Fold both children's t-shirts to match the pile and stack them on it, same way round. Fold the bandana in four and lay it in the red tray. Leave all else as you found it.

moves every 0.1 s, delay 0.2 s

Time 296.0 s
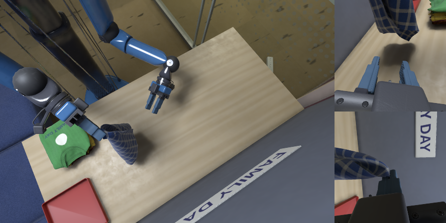C573 R446637271570547446535412469002e359671327 L473708312460537416429546554040e426675397

L484507494495491513496
L485506494495491513500
L485506494495491513500
L486506494495491512500
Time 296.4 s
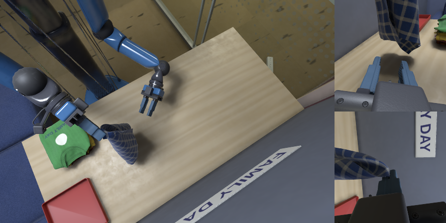C573 R446637271570547446535412469002e359671327 L466711309466523409414533540036e420674401

L486506495496491511496
L487506495496492511500
L489505495496493510500
L490505496497494509500
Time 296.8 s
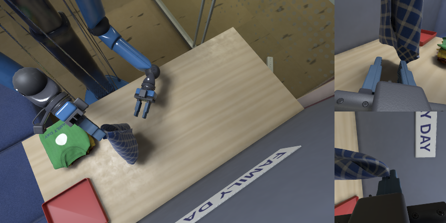C573 R446637271570547446535412469002e359671327 L460713306476511403405518525032e415673405

L490505496497494508500
L491504496497495507500
L493503497498496506497
L496502499499497504500
